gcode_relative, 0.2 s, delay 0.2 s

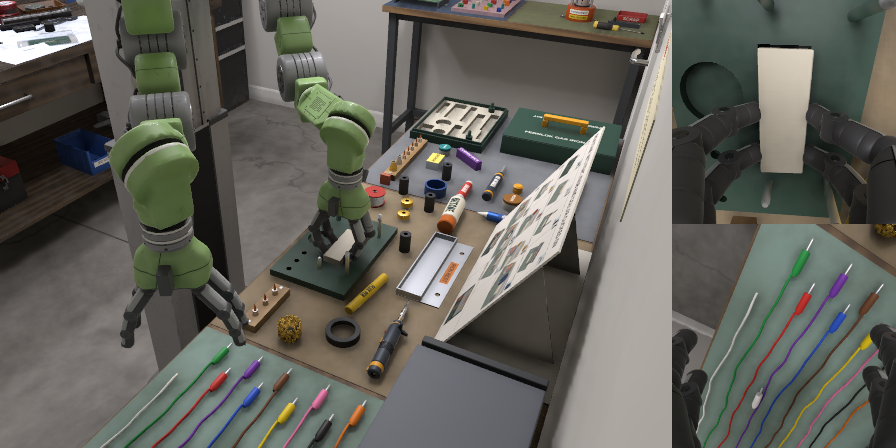R 336 -466 993, 0 0 -100, 86 51 0, 126, tips 18 -74 147, 18 74 147, -18 74 147, -18 -74 147. L 361 -76 891, -5 2 -100, 100 3 -5, 30, tips 18 22 146, 18 -24 146, -18 -24 146, -18 22 145. Base. Camera 792 -871 1551, -40 73 -56, 87 49 1

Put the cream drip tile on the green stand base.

T1 G91 G1 X0.3 Y-0.2 Z-0.2
T2 G91 G1 X-0.5 Y0.2 Z0.1 A0.0 B0.0 C0.0 S14.7
